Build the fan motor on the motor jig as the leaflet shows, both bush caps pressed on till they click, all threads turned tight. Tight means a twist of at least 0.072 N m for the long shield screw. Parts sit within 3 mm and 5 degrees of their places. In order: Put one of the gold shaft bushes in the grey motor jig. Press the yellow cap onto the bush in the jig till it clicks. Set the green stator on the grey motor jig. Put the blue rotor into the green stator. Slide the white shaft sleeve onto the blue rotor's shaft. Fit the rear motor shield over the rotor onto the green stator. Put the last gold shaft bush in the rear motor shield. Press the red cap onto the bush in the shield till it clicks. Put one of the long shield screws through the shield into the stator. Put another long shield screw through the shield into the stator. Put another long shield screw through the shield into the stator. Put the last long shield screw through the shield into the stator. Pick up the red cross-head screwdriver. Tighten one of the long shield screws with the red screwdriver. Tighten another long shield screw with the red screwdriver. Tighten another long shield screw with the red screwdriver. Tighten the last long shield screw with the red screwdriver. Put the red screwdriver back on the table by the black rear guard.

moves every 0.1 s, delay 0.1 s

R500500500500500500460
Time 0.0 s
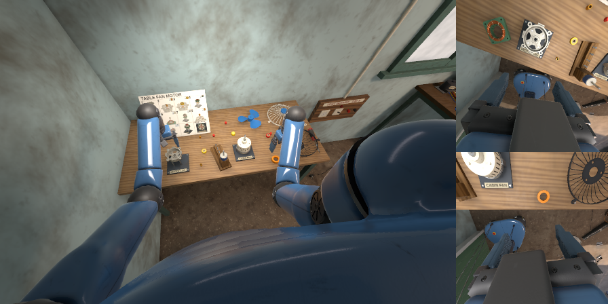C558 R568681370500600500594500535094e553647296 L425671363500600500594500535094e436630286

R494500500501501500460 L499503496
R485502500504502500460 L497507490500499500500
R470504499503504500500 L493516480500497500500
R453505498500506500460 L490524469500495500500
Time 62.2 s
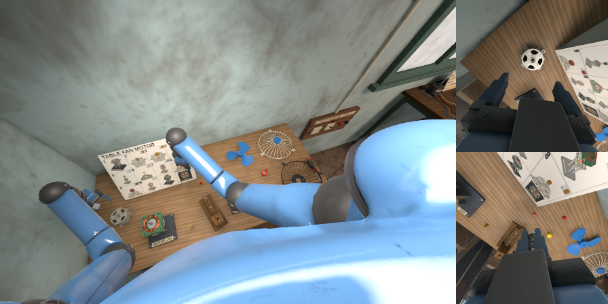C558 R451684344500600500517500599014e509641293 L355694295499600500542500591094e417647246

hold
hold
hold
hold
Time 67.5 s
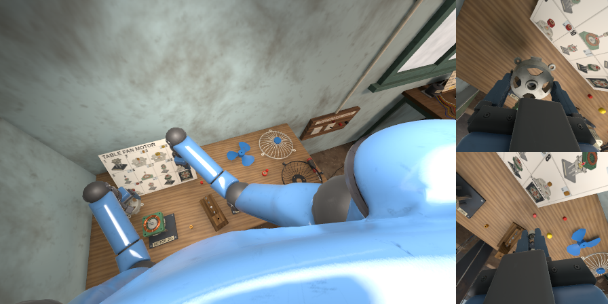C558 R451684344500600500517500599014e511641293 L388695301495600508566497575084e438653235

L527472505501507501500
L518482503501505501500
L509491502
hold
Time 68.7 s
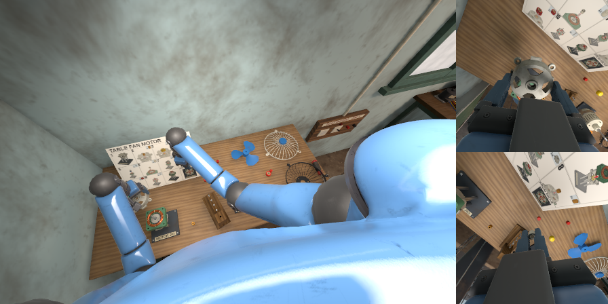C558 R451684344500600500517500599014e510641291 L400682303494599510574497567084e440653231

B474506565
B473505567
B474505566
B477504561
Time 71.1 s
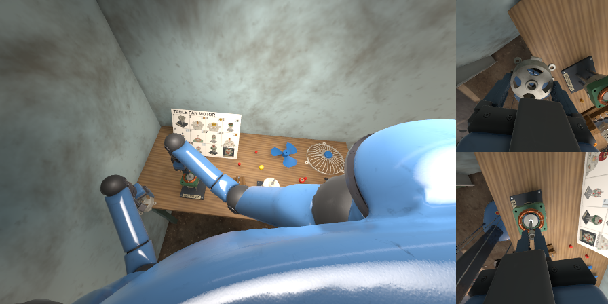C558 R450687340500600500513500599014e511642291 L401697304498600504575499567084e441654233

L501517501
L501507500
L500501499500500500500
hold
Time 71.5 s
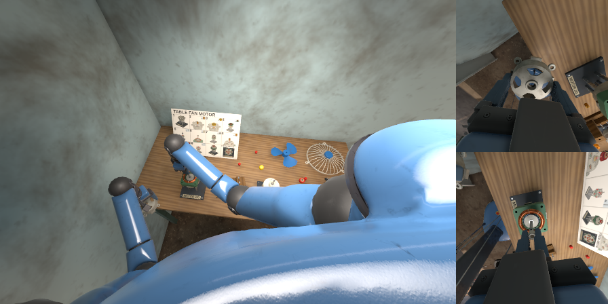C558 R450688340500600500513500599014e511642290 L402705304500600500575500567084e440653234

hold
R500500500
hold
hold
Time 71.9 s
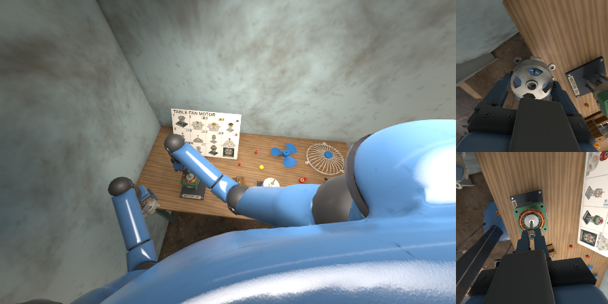C558 R450688340500600500513500599014e511642291 L401705304500600500575500567084e440653234

R500502499
R500504498500499500500
R500505499
R500505500
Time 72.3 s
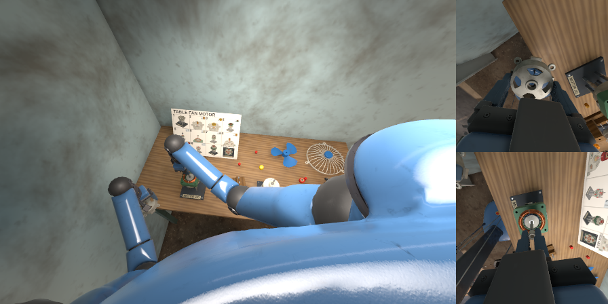C558 R449688340500600500513500599014e511642290 L401705304500600500575500567084e440653234

R500505500
R500505500
R500505499
R501505499
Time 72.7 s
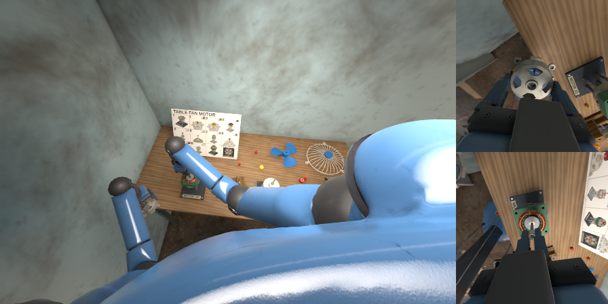C558 R449691340500600500513500599014e511642290 L401705304500600500575500567084e440653234

R501505500
R500505500
hold
hold
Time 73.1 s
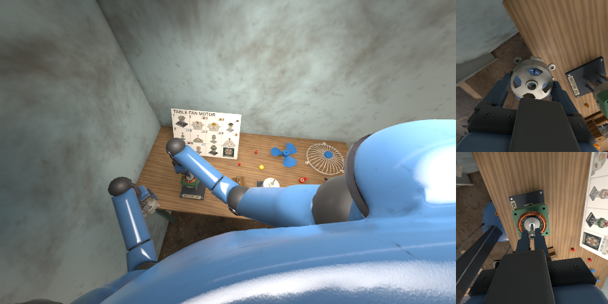C558 R449693339500600500513500599014e512643290 L401705304500600500575500567084e440653234

hold
R501504500
R501508500
R501513499500501501500
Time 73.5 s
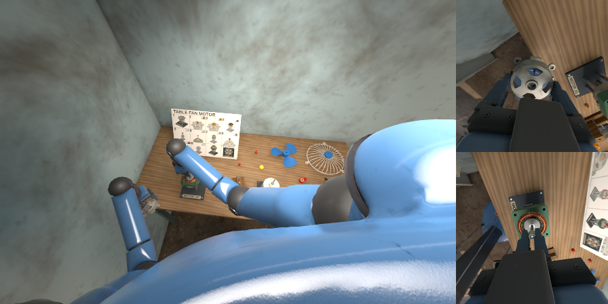C558 R449694339500600500512500599014e512643290 L401705304500600500575500567084e440653234

R500516499
R500514500
R500510500
R500506500
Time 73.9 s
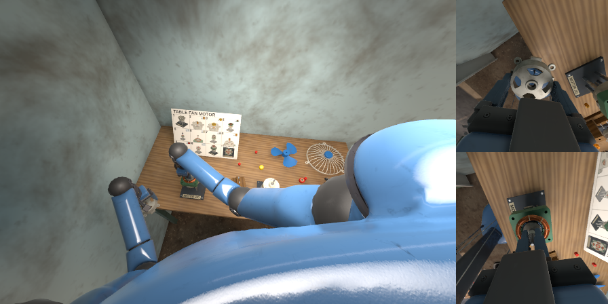C558 R450701339499600500513500599014e512643289 L401705304500600500575500567084e440653234

R501504500
hold
hold
R500500500500500500510
R500500500500500500507
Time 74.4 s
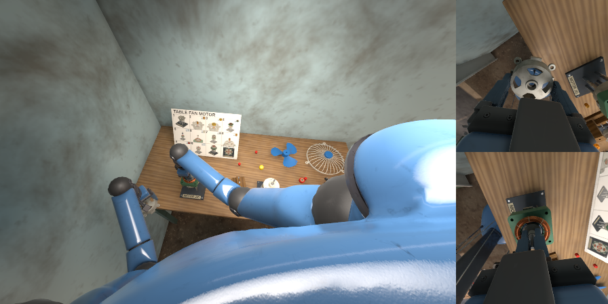C558 R450703339499600500513500599014e513643289 L401705304500600500575500567084e440653234

hold
hold
hold
hold
R500498499 L502499501500501500500
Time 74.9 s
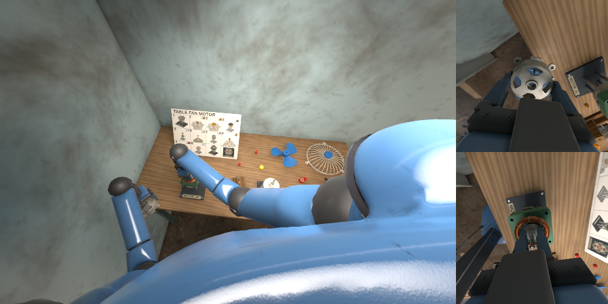C558 R450703339499600500513500599021e512643289 L401705304500600500575500567084e440653234

R500493499 L507495505500504500500
R500486500 L513490510500507500500
R502476500 L524484517500512500500
R506470499500501500500 L533478524500516499500
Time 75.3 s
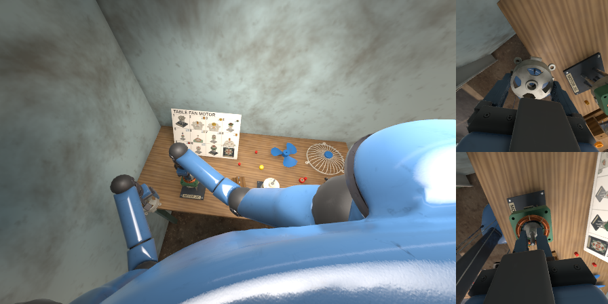C558 R450700339499600500513500599021e513643289 L404703306499600500578500562084e440653235

R516479498499503499500 L538475528500519499500
R526493496499504499515 L541473530500520500500
R536511494500506500500 L542473530500521500500
R542526493500507500500 L541474530500521499500
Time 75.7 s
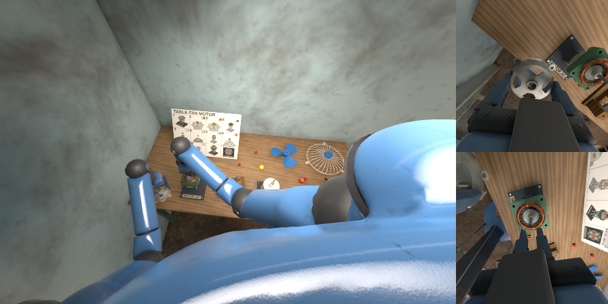C558 R456691338500600500517501599021e517645288 L421693318499600500593500538084e441652243

R543533493500507500500 L542477531502521500500
R542534493500507500500 L542481531504521500500
R543535493500508499500 L538490528501519499500
R542535493500508499500 L532499523497516499500
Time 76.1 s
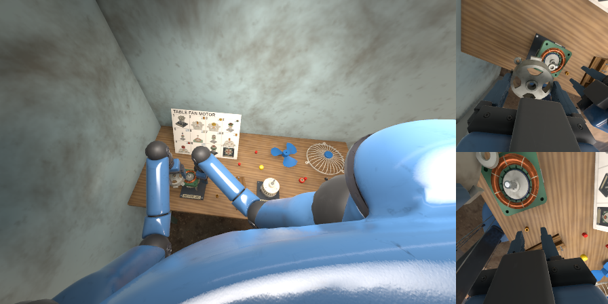C558 R475704335499600499528501596036e530651278 L439683332499600503600500506084e443649255

R540533493500507500500 L520503514497510500500
R537530494500506500500 L509504507500505500500
R528523495500504499500 L503503502
R517514496501503499500 L501501500500501500500
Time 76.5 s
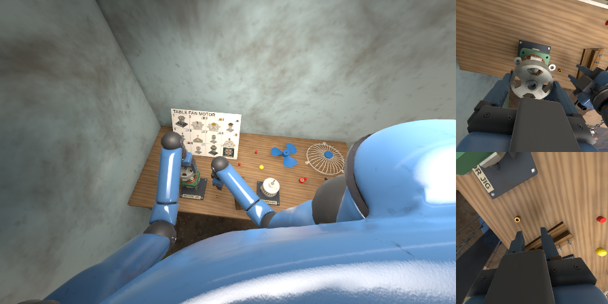C558 R493719332500600499538501592036e541654269 L449683339500600500599500489084e446646262

R508506498
L500500500
hold
hold
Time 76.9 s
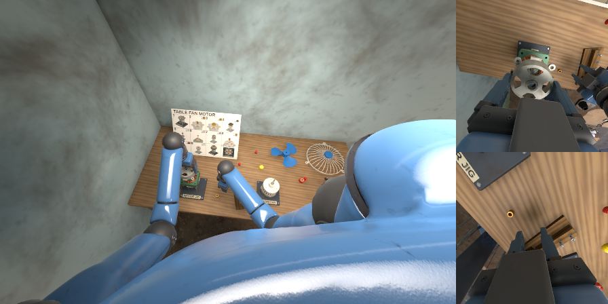C558 R498723332500600500541500591036e543654267 L449684340500600500599500488084e446646263

hold
hold
hold
hold
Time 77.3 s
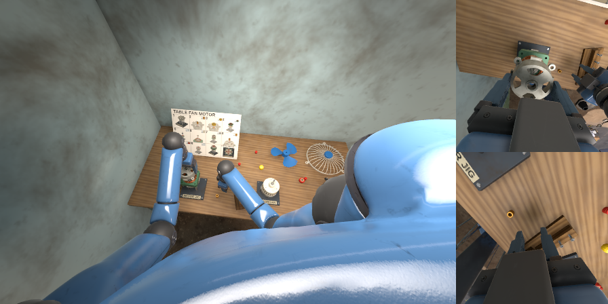C558 R498723331500600500541500591036e543654267 L449684339500600500599500488084e446646262

L500501500
L499503500
L499504500
L500504499
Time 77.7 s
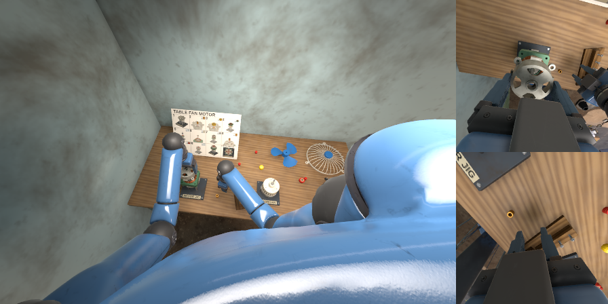C558 R498723332500600500541500591036e543654267 L449685339500600500599500488084e446646262

L500504499
L500505499
L500505500
L500504500
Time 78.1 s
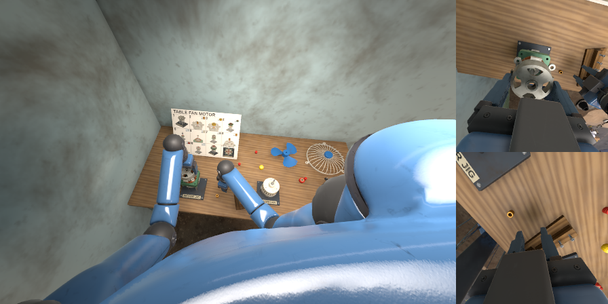C558 R498723332500600500541500591036e543654267 L449687339500600500599500488084e446646262

L500504500
L500505500
L500505500
L500504500
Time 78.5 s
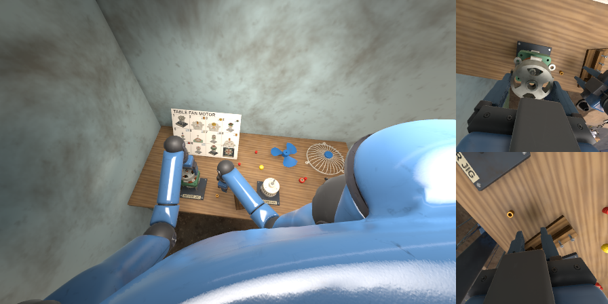C558 R498723332500600500541500591036e543654267 L449690339500600500599500488084e446646261

L500504499
L500504499
L501505500
L501505500
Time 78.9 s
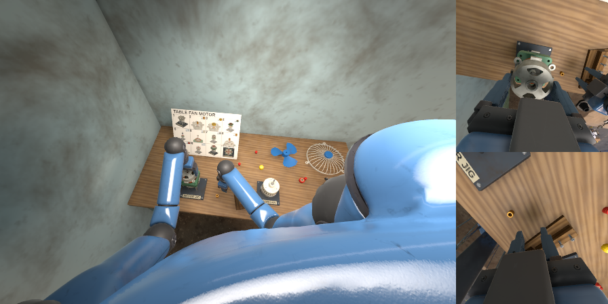C558 R498723332500600500541500591036e543654267 L449692339500600500599500488084e446647261

L500504500
L500504500
L500504500
L500505500
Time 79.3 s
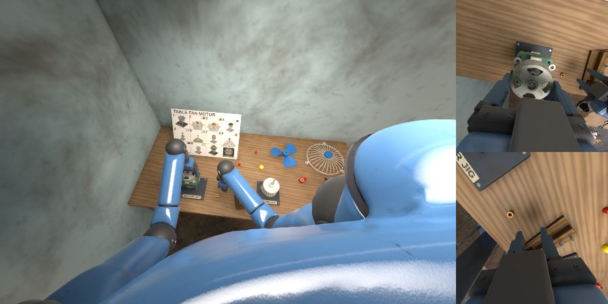C558 R498723332500600500541500591036e543654267 L449694339500600500599500488084e446647260

L500505500
L500504500
L500504499
L500505499
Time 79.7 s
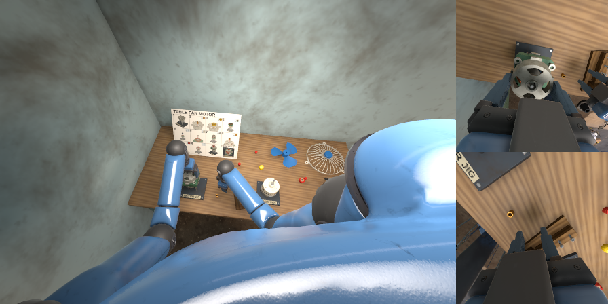C558 R498723332500600500541500591036e543654267 L449696340500600500599500488084e446647260

L500505500
L500504500
L500504500
L500505500
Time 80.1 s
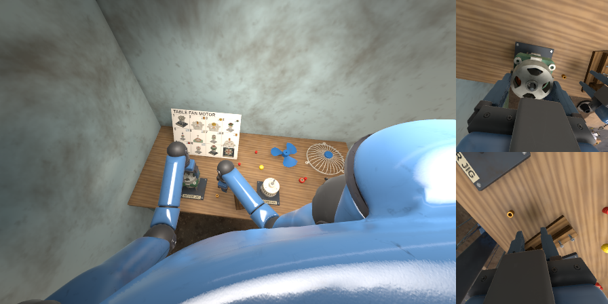C558 R498723332500600500541500591036e543654267 L449699339500600500599500488084e446647260

L500505500
L500504500
L500503499
hold
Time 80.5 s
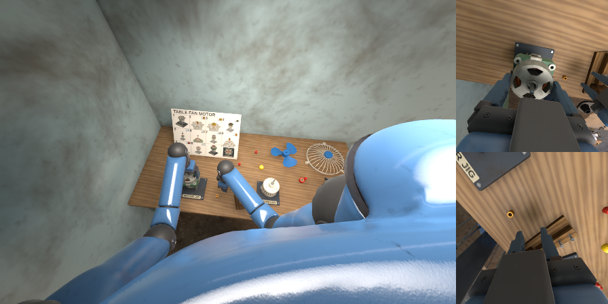C558 R498723332500600500541500591036e543654267 L449701340500600500599500488084e446647260

hold
L500500501500500500500
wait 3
L500500500
hold
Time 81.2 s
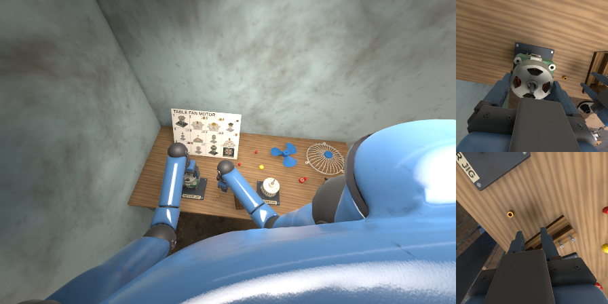C558 R498723332500600500541500591036e543654267 L449701340500600500599500488084e446647260

hold
hold
L500500500500500500510
hold
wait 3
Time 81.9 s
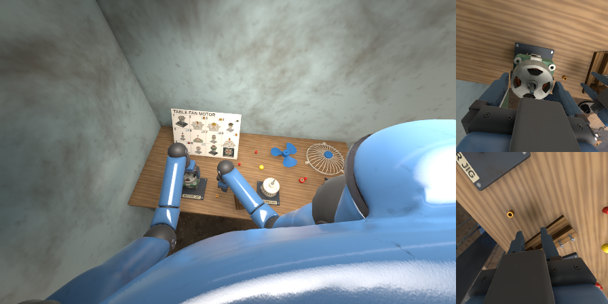C558 R498723332500600500541500591036e543654267 L449701340500600500599500488094e446647260

R496502498500499500500 L500496499
R490505494500497500500 L500490498500499500500
R483510490500493500500 L496483492500498500500
R475515485500490501500 L489477484500496500460
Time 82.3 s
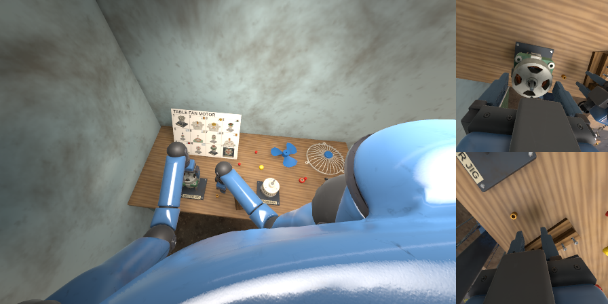C558 R494725330501600500537500593036e542654267 L449698339500600500599500489094e446647260

R475514485500491501500 L481483472500492500460
R482509490500494500500 L473495460500489500460
R490505494500496500500 L469507453499488500500
R495502496 L467515450499487500500
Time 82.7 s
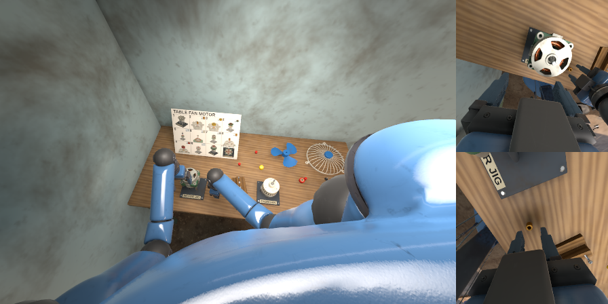C558 R486730325500600500527500596036e540654269 L441692327500600501600500500094e444651249

R498501498 L467518449499486500473
L467518450500486500500
L468518452500487501500
R500500500500499500500 L469517455499488501500
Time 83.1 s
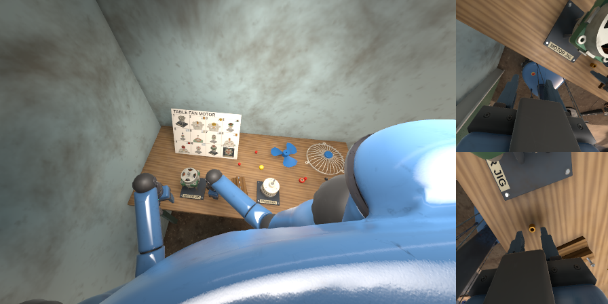C558 R485731324500600500525500597036e539654269 L424700303501600500597499523054e444654229

L475514463499490500500
L483510474500493500500
L490505486500496501500
L496502495
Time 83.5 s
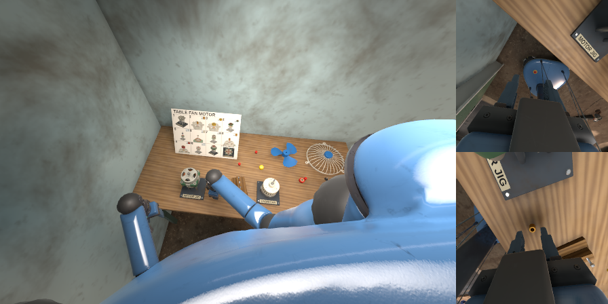C558 R485731324500600500524500597036e539654269 L415706288501600500593499536052e449654217

hold
hold
R500500500
R500503500
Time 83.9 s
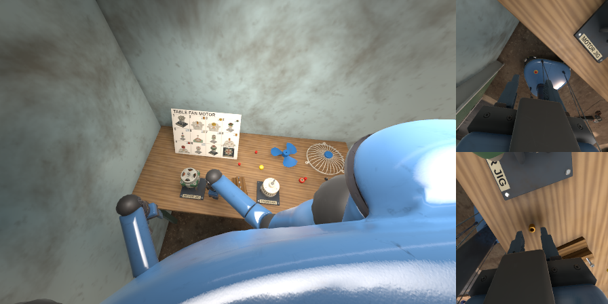C558 R484731324500600500524500597036e539653269 L414706288500600500593500536052e449653216

R500506500
R500511500
R500514500500500501464
R500511501
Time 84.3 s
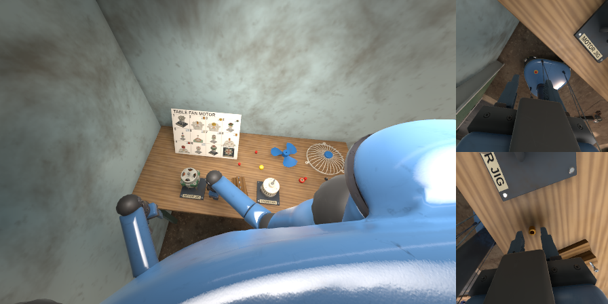C558 R485735324500600500524500597036e539653270 L414706288500600500593500536052e449653216

R500507501
R500504500
hold
hold
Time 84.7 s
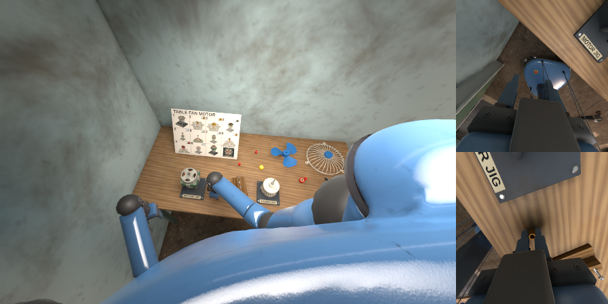C558 R484737324499600500524500597015e538653271 L414706288500600500593500536052e449653216

hold
hold
R499493500
R497483501
R491469504
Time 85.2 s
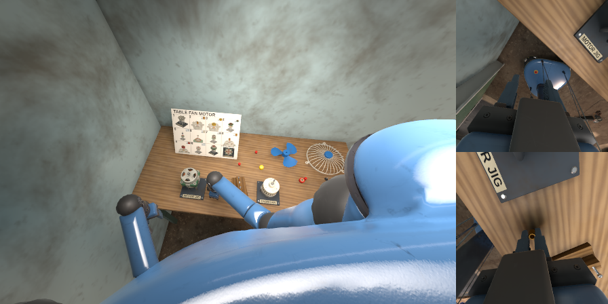C558 R484736324499600500524500597015e538653270 L414706288500600500593500536052e449653216

R485458507500499499500
R479451509500498499500
R476448510500497500500
R474447512499497500500
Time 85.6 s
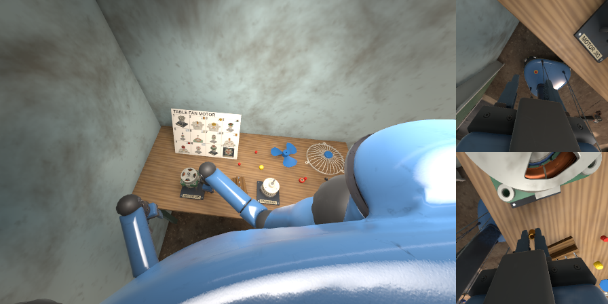C558 R478719327500600500523500597015e536653272 L414706288500600500593500536052e449653216

R472448512499497500500
R469452514500497499500
R466458515500497499500
R463468516500497500500
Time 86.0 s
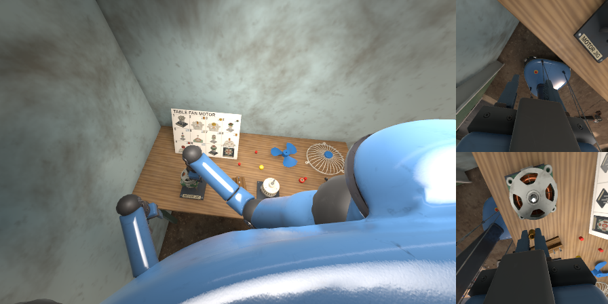C558 R464694334500600500518500598015e525650281 L414706288500600500593500536052e449653216

R464480515500497500500
R475491511500498500500
R488498506
R495500502500499501500
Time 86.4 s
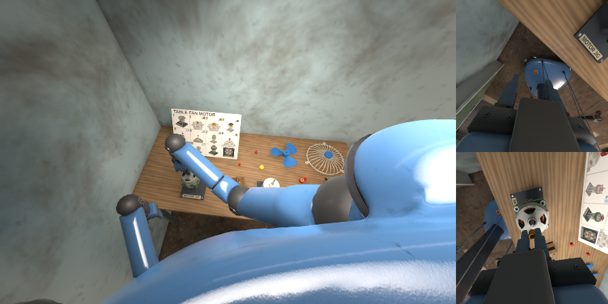C558 R451686339501600500514500599015e512643290 L415706288500600500593500536052e450653216

R498501500
hold
hold
R499500501
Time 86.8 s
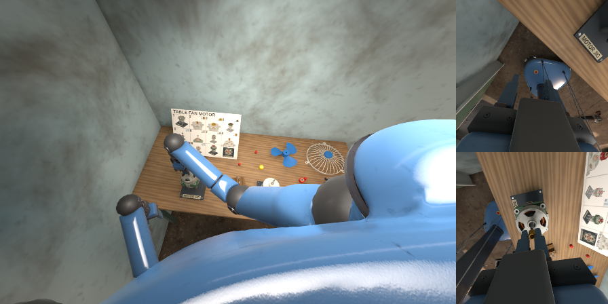C558 R449687340500600500514500599015e511642291 L414706288500600500593500536052e449653216

hold
R500499500
hold
hold
R500502500
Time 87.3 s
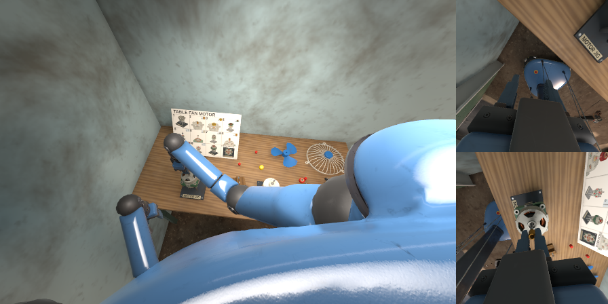C558 R449687340500600500514500599015e511642291 L414706288500600500593500536052e449653216

R499504500
R499505500501499500500
R499505500
R500505500
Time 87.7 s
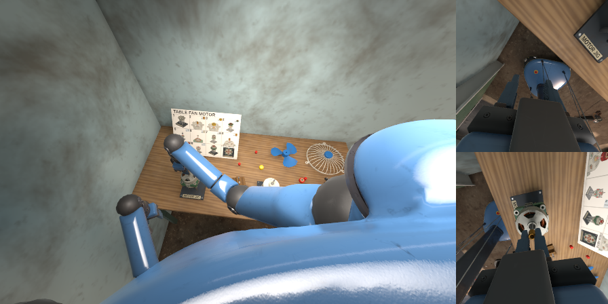C558 R449688340500600500513500599015e511642291 L414706288500600500593500536052e449653216

R501505500
R501506500
R500506500
R500505500
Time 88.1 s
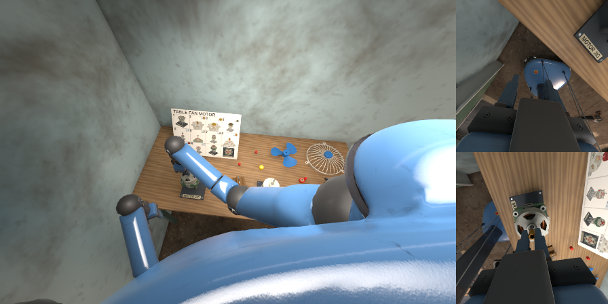C558 R449691340500600500513500599015e511642290 L414706288500600500593500536052e449653216

R500505500
R500505500
R500505500
R500505500
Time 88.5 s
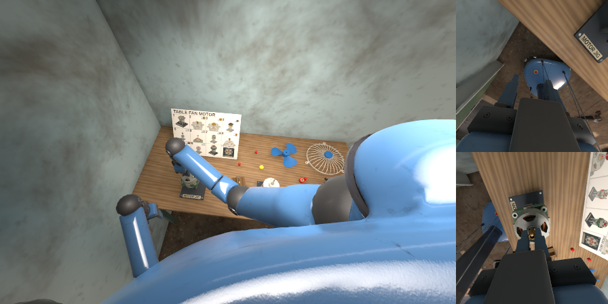C558 R449693340500600500513500599015e511642290 L414706288500600500593500536052e449653216

R500506500
R500506500
R500505500
R500505500
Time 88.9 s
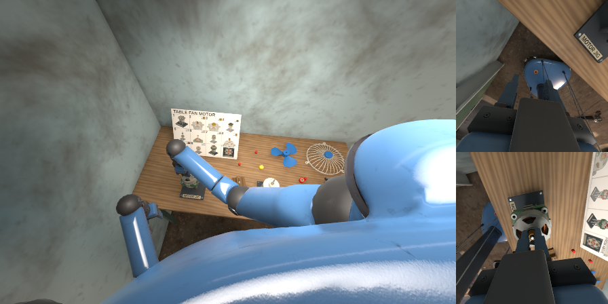C558 R449696340500600500513500599015e511642290 L414706288500600500593500536052e449653216

R500505500
hold
hold
hold
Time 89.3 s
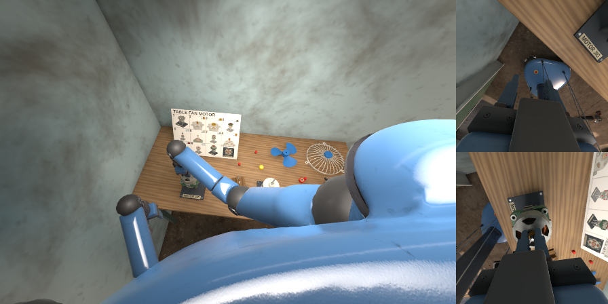C558 R449697340500600501513499599015e511642291 L414706288500600500593500536052e449654217

R499500501
hold
hold
hold
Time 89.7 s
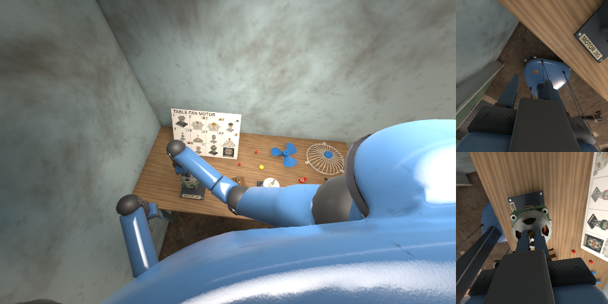C558 R449697340501600500513500599015e511642290 L414706288500600500593500536052e449653216

R500500500
hold
hold
hold
R500500500500500500514
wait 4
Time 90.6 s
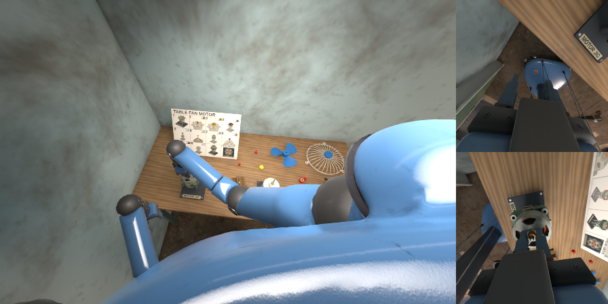C558 R449697340500600500513500599026e511642290 L414706288500600500593500536052e449653216

hold
R500498500
R501494500
R503488500500501500500
